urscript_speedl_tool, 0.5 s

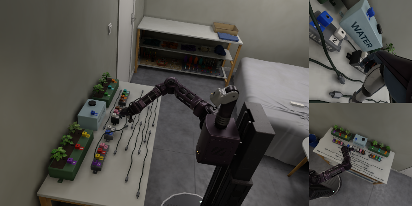R -76 997 1221, 16 93 32, -89 0 45, 61, tips 4 -6 103, 16 76 104, 4 58 89, -10 52 83, -20 41 71. Base. Camera 1075, 7 57 82, 99 -12 0

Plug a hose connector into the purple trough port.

speedl(in_tool([0.026, -0.002, 0.039, -0.04, -0.36, -0.09]), a=5)
rq_move(187)
set_thumb([0.007, 0.037, -0.025])
set_index([0.000, -0.024, -0.010])
set_middle([0.001, -0.014, -0.023])
set_ring([0.003, -0.013, -0.027])
set_little([0.000, -0.005, -0.017])
set_base([0.000, 0.000, 0.000])
